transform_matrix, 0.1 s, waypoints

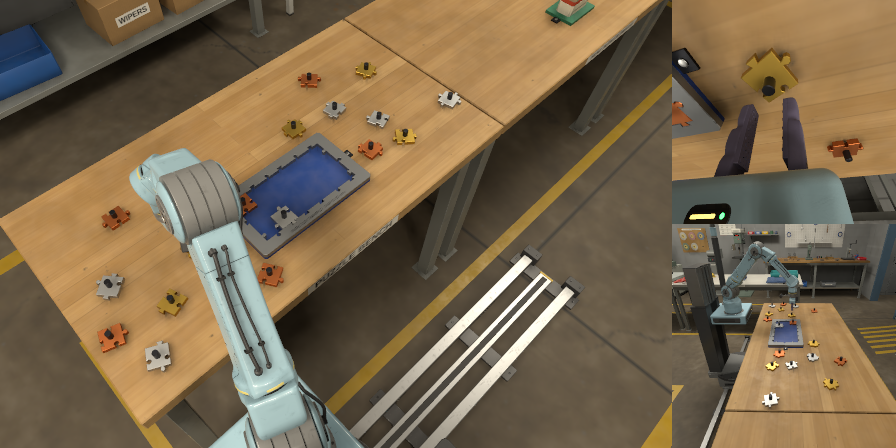R 564 -117 67, -1 0 -100, 4 100 0, 26. Base. Camera -115 69 1060, 39 -38 -84, -69 -72 1
matrix: -0.999 0.045 -0.007 0.564 0.045 0.999 0.000 -0.117 0.007 0.000 -1.000 0.067; gripper: 0.026
base: 0.000 0.000 0.000

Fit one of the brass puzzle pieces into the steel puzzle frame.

matrix: -0.999 0.045 -0.007 0.560 0.045 0.999 0.000 -0.122 0.007 0.000 -1.000 0.040; gripper: 0.027
